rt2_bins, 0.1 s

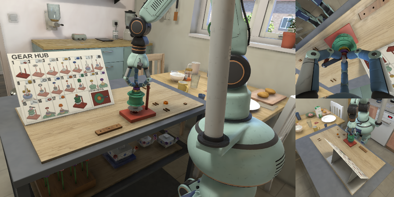R 321 126 165, 1 0 -100, 93 37 1, 16, tips 0 -18 132, 13 7 132, -15 8 132. Base. Camera -295 715 466, 62 -68 -39, -71 -70 8

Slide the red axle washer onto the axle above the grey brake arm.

0 128 128 128 128 128 128 252 128 126 129 130 130 130 125 130 131 128 128 128
